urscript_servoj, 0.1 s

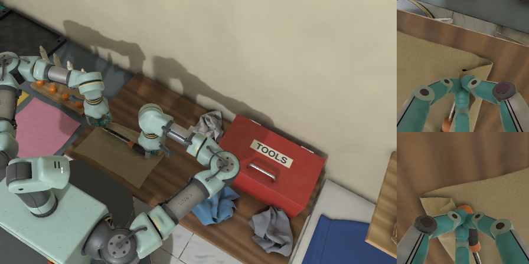R joints 93 25 -87 115 131 -113 -7, 419 -64 59, 0 0 -100, -70 72 0, 0, tips 0 -2 145, -2 8 144, -13 6 143. L joints 94 43 -88 120 -123 114 85, 422 179 61, -1 0 -100, 71 70 0, 0, tips 0 6 146, 2 -8 146, -7 -5 141. Torso joints 238. Base. Camera -85 -412 1232, 49 18 -85, 49 -87 10
servoj([1.6262, 0.4300, -1.5242, 2.0000, 2.2856, -1.9741, -0.1227]) # right
rq_move(255) # right
set_thumb([0.000, -0.002, 0.145]) # right
set_index([-0.002, 0.008, 0.144]) # right
set_middle([-0.013, 0.006, 0.143]) # right
servoj([1.6381, 0.7436, -1.5329, 2.0908, -2.1387, 1.9833, 1.4751]) # left
rq_move(255) # left
set_thumb([0.000, 0.006, 0.146]) # left
set_index([0.002, -0.008, 0.146]) # left
set_middle([-0.007, -0.005, 0.141]) # left
set_torso([0.238])
set_base([0.000, 0.000, 0.0000])

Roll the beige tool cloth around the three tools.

rq_move(216) # right
set_thumb([0.000, 0.020, 0.131]) # right
set_index([-0.022, -0.013, 0.122]) # right
set_middle([0.010, -0.006, 0.127]) # right
servoj([1.6386, 0.7441, -1.5331, 2.0909, -2.1388, 1.9841, 1.4749]) # left
rq_move(217) # left
set_thumb([0.000, -0.017, 0.130]) # left
set_index([-0.024, 0.014, 0.120]) # left
set_middle([0.009, 0.006, 0.128]) # left
set_base([0.000, 0.000, 0.0001])
